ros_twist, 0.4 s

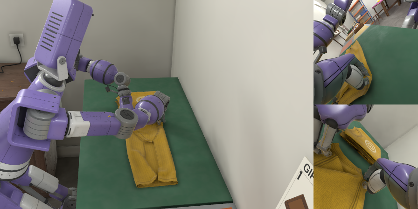R 565 238 16, 17 2 -98, -1 100 2, 0, tips 16 44 121, 21 58 124, 4 59 124, -12 57 122. L 404 240 17, 14 -7 -99, -3 100 -8, 0, tips 16 -42 121, 21 -57 124, 4 -56 124, -12 -55 122. Base. Camera 304 -1241 985, 14 86 -50, 99 -14 4

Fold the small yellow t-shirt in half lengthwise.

right_twist: {linear: {x: -0.002, y: -0.005, z: 0.000}, angular: {x: 0.00, y: 0.00, z: 0.00}}
right_gripper: {position: 0.000}
right_thumb: {thumb_x: 0.000, thumb_y: 0.003, thumb_z: 0.000}
right_index: {index_x: 0.000, index_y: -0.003, index_z: 0.000}
right_middle: {middle_x: 0.002, middle_y: -0.004, middle_z: 0.001}
right_ring: {ring_x: 0.000, ring_y: -0.003, ring_z: 0.000}
left_twist: {linear: {x: -0.001, y: -0.004, z: 0.001}, angular: {x: 0.00, y: 0.00, z: 0.00}}
left_gripper: {position: 0.000}
left_thumb: {thumb_x: 0.001, thumb_y: -0.004, thumb_z: 0.000}
left_index: {index_x: 0.000, index_y: 0.003, index_z: 0.000}
left_middle: {middle_x: 0.000, middle_y: 0.007, middle_z: -0.002}
left_ring: {ring_x: 0.000, ring_y: 0.005, ring_z: 0.000}
cmd_vel: {linear: {x: 0.000, y: 0.000}, angular: {z: 0.000}}
